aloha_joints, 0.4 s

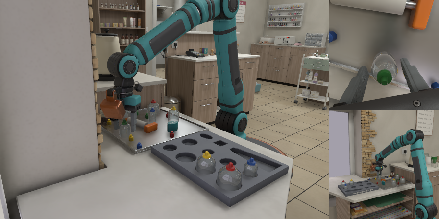R joints -16 11 108 0 61 -32, 695 184 760, 0 0 -100, -74 67 0, 57. Camera 903 1016 1096, -38 -87 -30, -92 40 2
[-0.284, 0.190, 1.891, -0.004, 1.057, -0.552, 0.52]

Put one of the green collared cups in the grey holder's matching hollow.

[-0.284, 0.188, 1.895, 0.000, 1.050, -0.554, 0.28]
